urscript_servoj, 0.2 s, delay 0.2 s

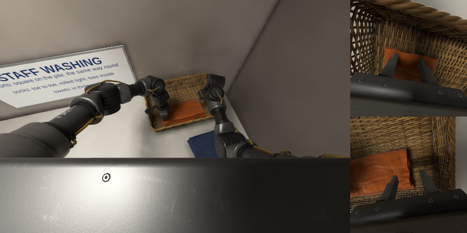R joints 24 -6 -8 75 21 -88 -28, 596 -183 110, 19 6 -98, 28 -96 0, 52. L joints 57 4 -91 53 -66 -24 60, 515 77 43, 1 1 -100, 96 28 1, 49. Torso joints 942. Base. Head 0 63. Camera 114 -1 818, 45 0 -89, 0 -100 0
servoj([0.4153, -0.1044, -0.1329, 1.3097, 0.3651, -1.5313, -0.4952]) # right
rq_move(135) # right
servoj([0.9946, 0.0641, -1.5841, 0.9181, -1.1563, -0.4252, 1.0555]) # left
rq_move(142) # left
set_torso([0.942])
set_base([0.000, 0.000, 0.0000])
set_head([-0.0004, 1.0989])

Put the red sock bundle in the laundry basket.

servoj([1.0363, 0.1273, -1.5356, 1.1265, -1.2789, -0.4864, 1.1890]) # left
set_base([0.000, 0.000, -0.0001])
set_head([-0.0022, 1.0985])
